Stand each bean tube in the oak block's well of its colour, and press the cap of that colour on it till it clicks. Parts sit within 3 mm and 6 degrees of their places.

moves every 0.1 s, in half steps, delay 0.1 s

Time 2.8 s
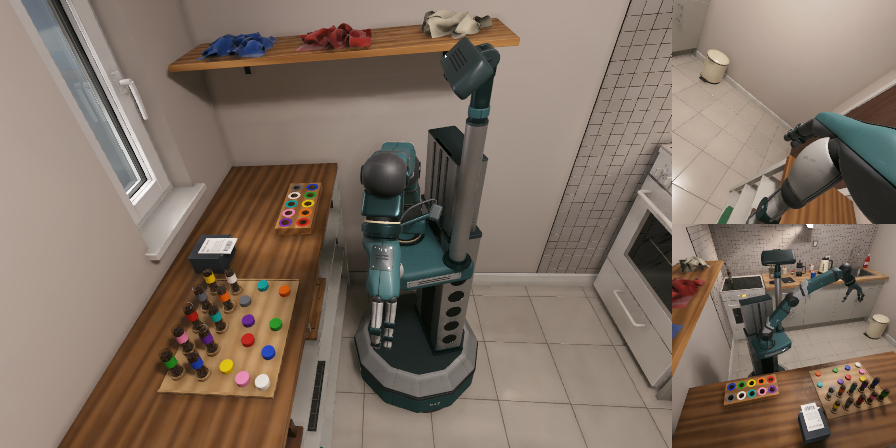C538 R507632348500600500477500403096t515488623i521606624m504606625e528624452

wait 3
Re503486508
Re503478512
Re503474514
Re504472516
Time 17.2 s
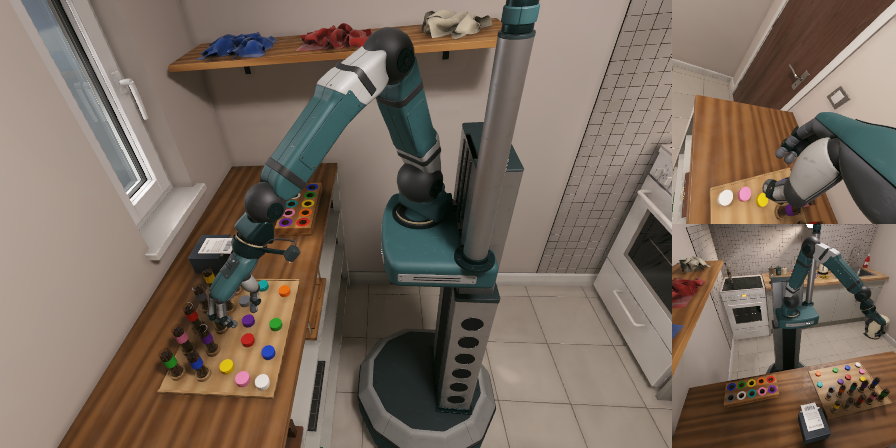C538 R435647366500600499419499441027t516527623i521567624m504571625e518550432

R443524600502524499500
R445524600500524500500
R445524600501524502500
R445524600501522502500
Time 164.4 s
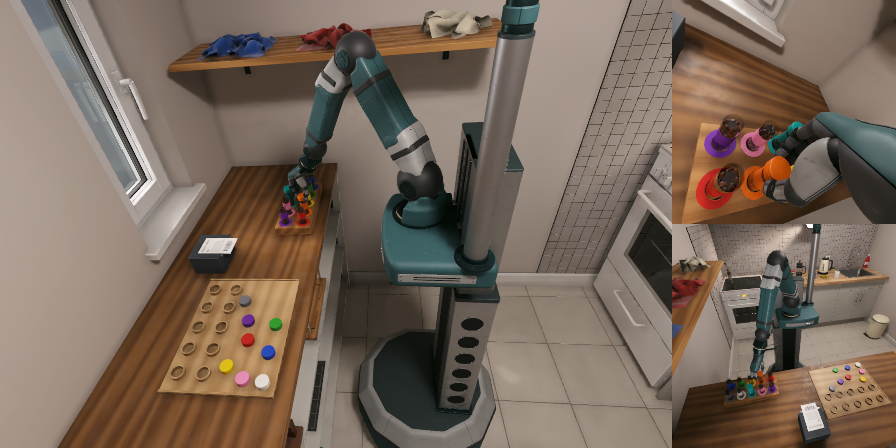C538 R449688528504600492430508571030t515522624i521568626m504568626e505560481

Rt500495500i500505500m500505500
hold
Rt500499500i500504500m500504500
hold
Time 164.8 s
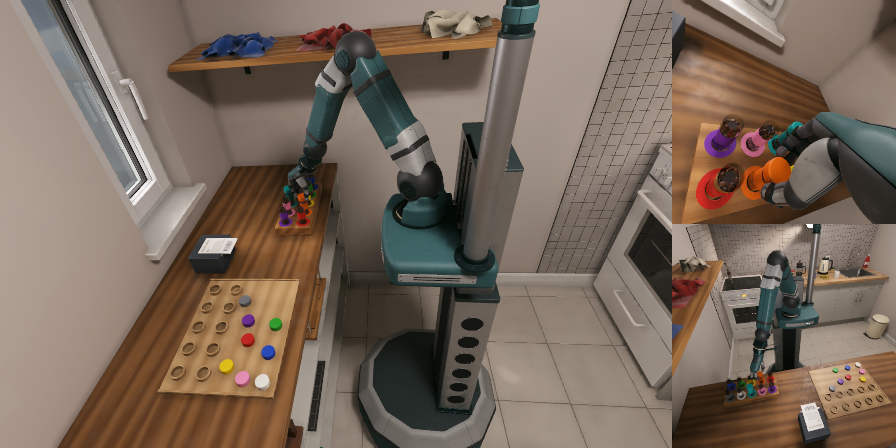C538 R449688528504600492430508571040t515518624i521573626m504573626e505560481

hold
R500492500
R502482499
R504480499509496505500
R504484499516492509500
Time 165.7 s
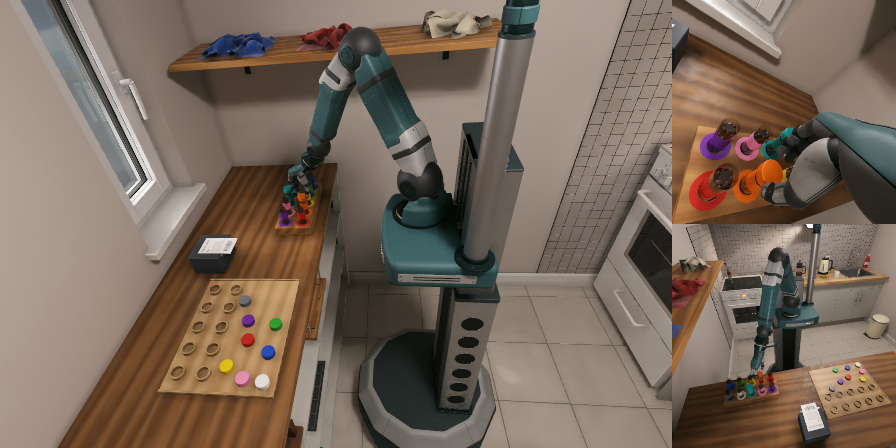C538 R449684528500600500427500569041t515519624i521574626m504574625e508558478

Rt500513500i500487500m500488500
Rt500512500i500487500m500487500
Rt501505499i500496499m500498499
Rt502517495i499489496m501494497
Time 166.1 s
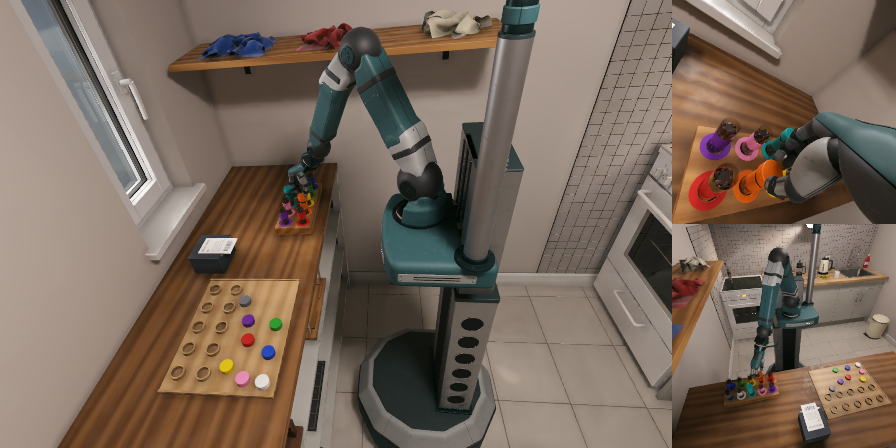C538 R449684528500600500427500569019t515529624i521563626m504564626e508558478

Rt500502499i500496499m500498499
Rt501513496i500489497m500493499
Rt502522490i499484493m500490497
Rt499495502i500505502m500501501
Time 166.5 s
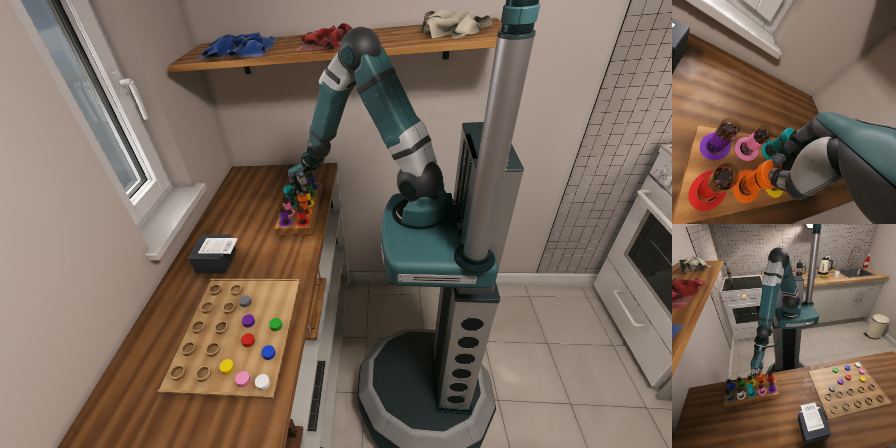C538 R449684528500600500427500569004t516538622i521555623m504559624e508558478

Rt500493503i501505502m500503502
R500502500t500490504i501507502m500506503
R500506500i501504501
R500510500
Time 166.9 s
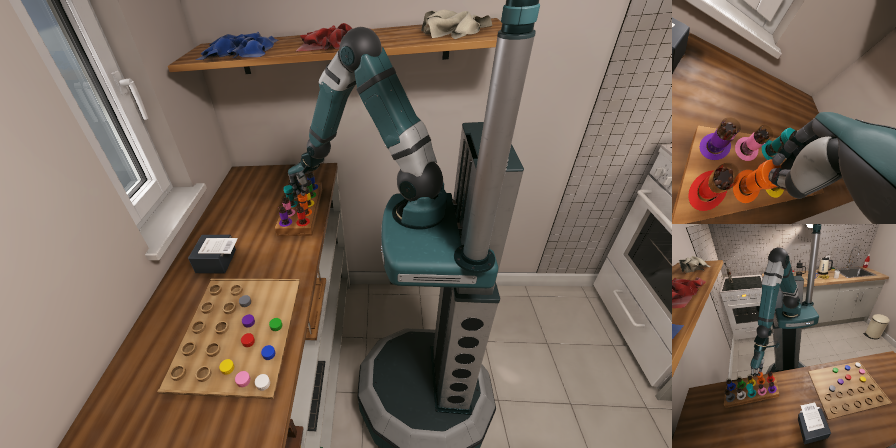C538 R449685528500600500427500569007t515536623i521558625m504559625e508558478

R500514500
R500520500
R500524500t500499500
R502528499
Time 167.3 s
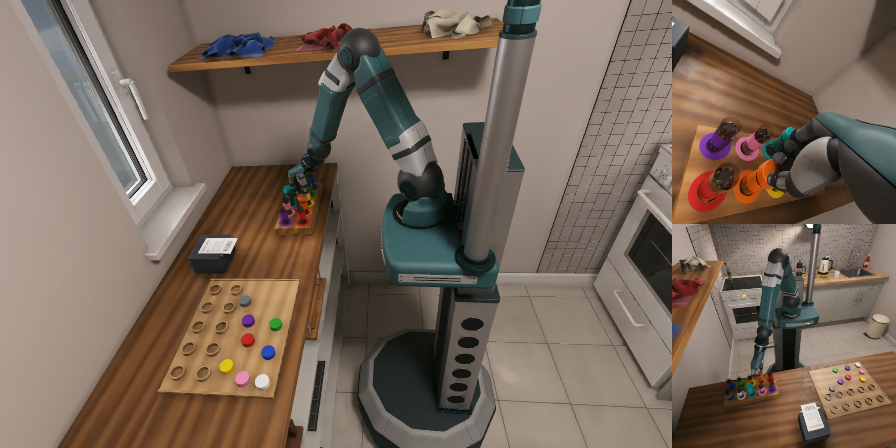C538 R449685529499600501427499569011t515534624i521560625m504559625e507559479

R502530499
R502532499m500502501
R502534499
Rm500503501
Ri500502501
Rm500502501
R502530499t501502500i500499500m500501500
R502514499t501498500i500504500m500505500
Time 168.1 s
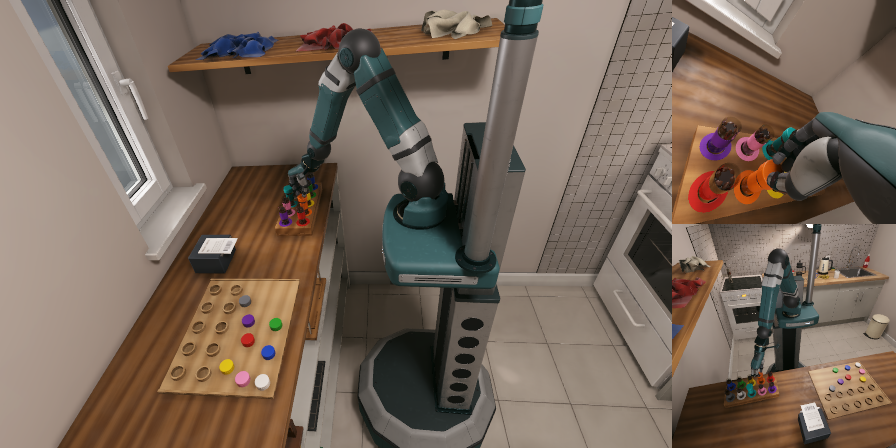C538 R449686528499600501428499569011t515533624i521559625m504559625e506559479

R501496497t500490501i500511501m500512501
R498478484500496500500t500485501i500516501m500515501
R491466462502490499500t500487500i500513500m500512500
R481476432500484500500m500506500
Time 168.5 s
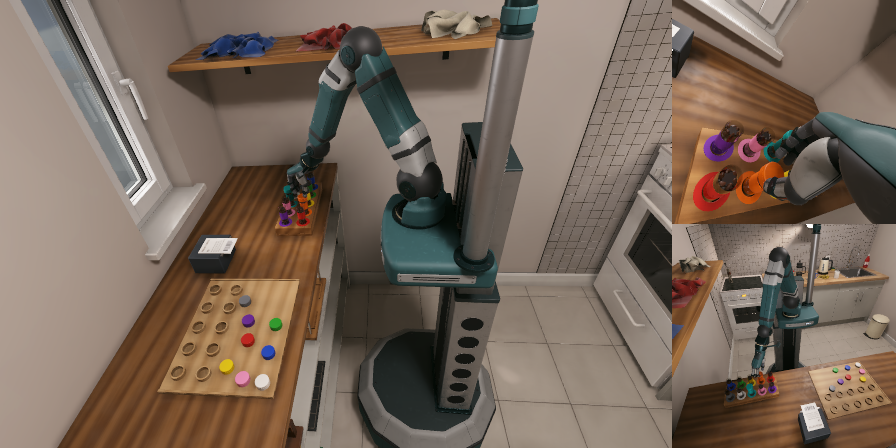C538 R449683526500600500426500567035t515522625i521572626m504573626e508557477

R471494410500480500500
R466506399500476500500
R466514393500474500500
R465518391500472500500
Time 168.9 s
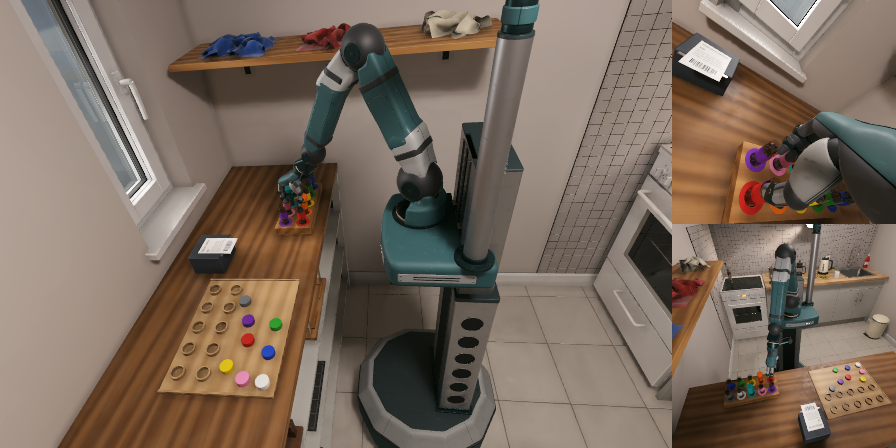C538 R443682507500600501416500554043t515518624i521576625m504576625e509554469

R465520391498472501500
R464520389498472501500
R464518389498472501500
R466520389498472501500
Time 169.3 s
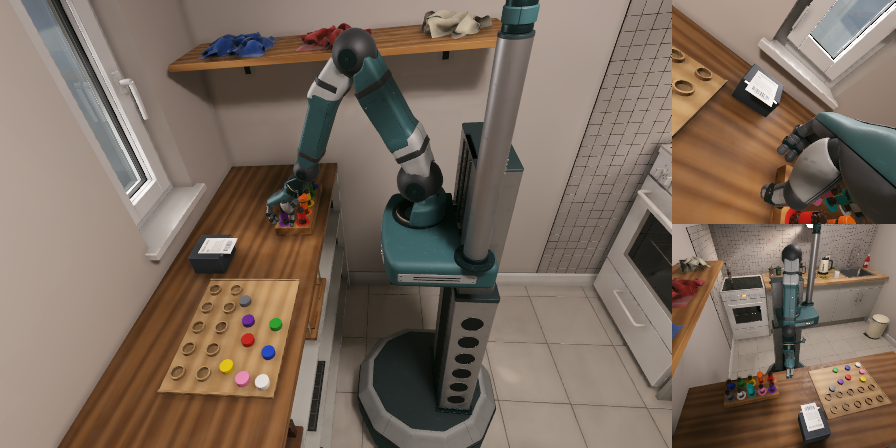C538 R436686484500600501406500535043t515518624i521576625m504576625e504555463

R464520387498472501500
R464520387498472501500
R466520387498472501500
R466518389500472500500
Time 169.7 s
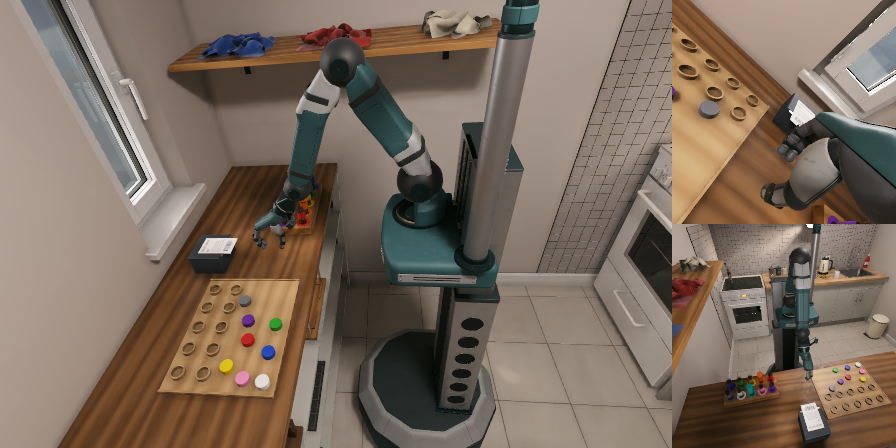C538 R429690461500600500401500515043t515518624i521576625m504576625e497557456

R466518389500472500500
R466520387498474501500
R466520387498476501500
R466522389498476501500
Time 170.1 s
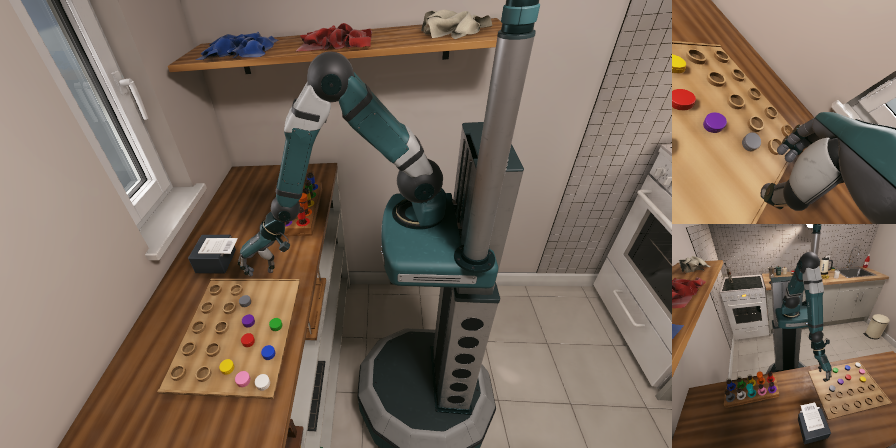C538 R422694438500600500400500494043t515518624i521576625m504576625e490561447

R470526393498478501500
R473530405500480500500
R477532421500484500500
R486532448498490501500
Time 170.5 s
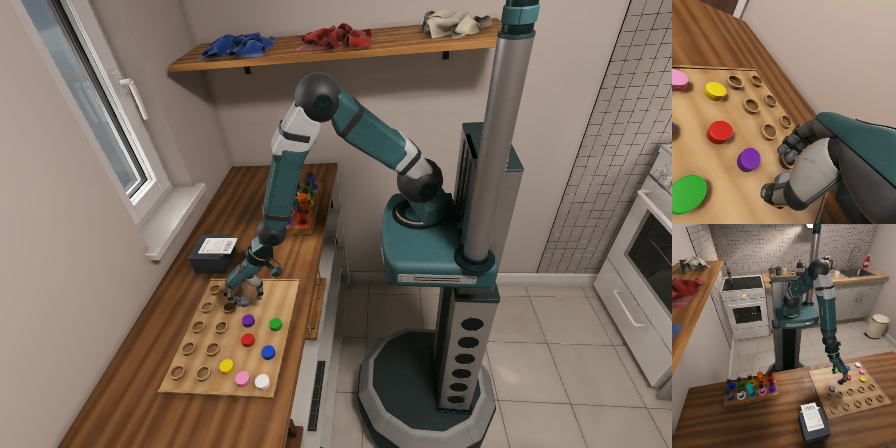C538 R416700417500600501402500478043t515518624i521576625m504576625e483568437

R493530471
R497518486
hold
R502500499
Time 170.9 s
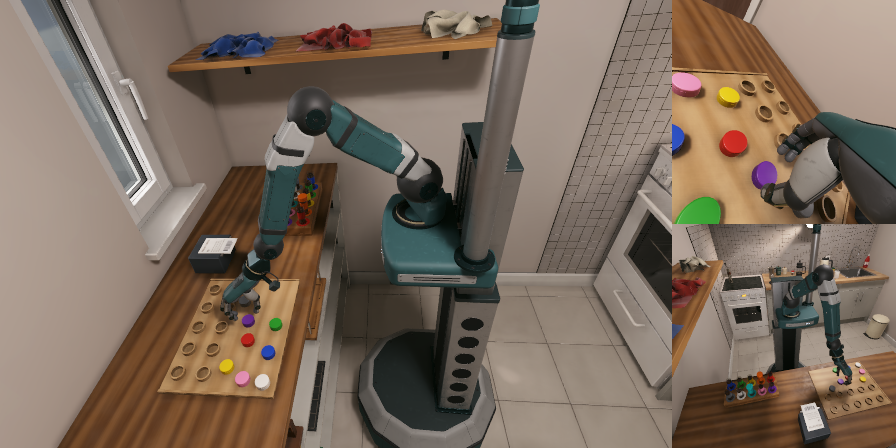C538 R414705412500600500403500475043t515518624i521576625m504576625e479573433

hold
hold
R500510500
R499520498500498500500
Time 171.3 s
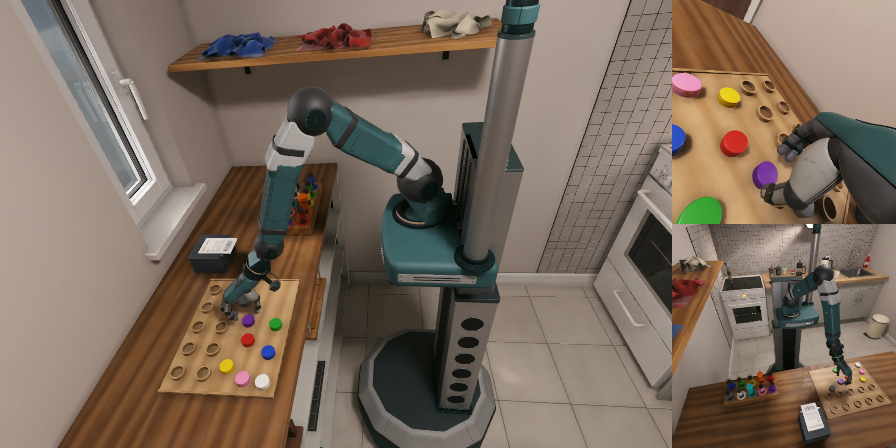C538 R414705412500600500403500475043t515518624i521576625m504576625e479573432

R497526499
R498528501
R500524500500500500500
R500518500
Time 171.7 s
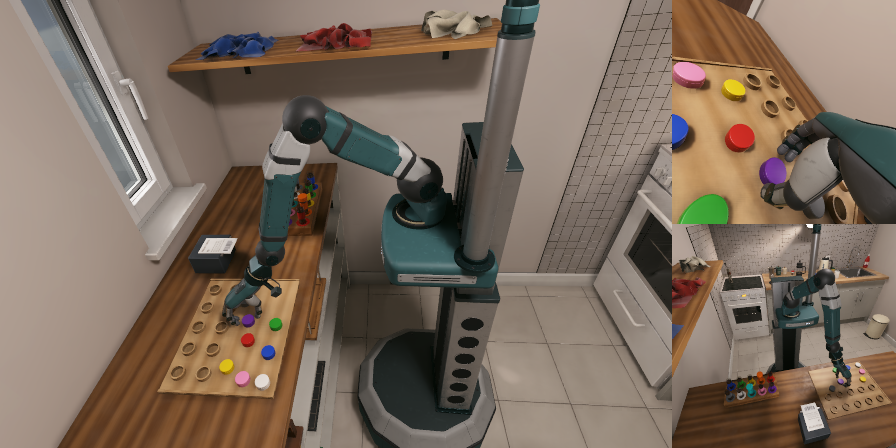C538 R414711412500600500403500475043t515518624i521576625m504576625e476577432

R500508500
hold
hold
Rt500505500i500495500m500495500
hold
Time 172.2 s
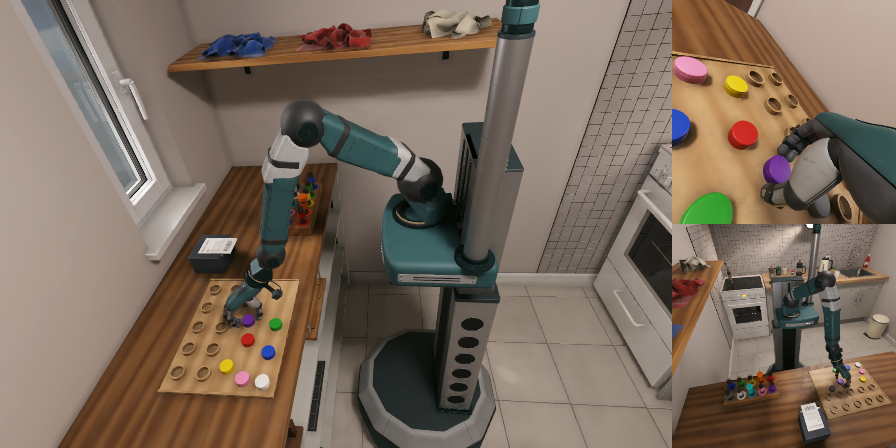C538 R414712412500600500403500474043t515518624i521576625m504576625e474579431

Rm500495500
Rt500503500i500496500m500495500
Rt500503500i500496500m500495500
Rt500500501i500496500m500495500
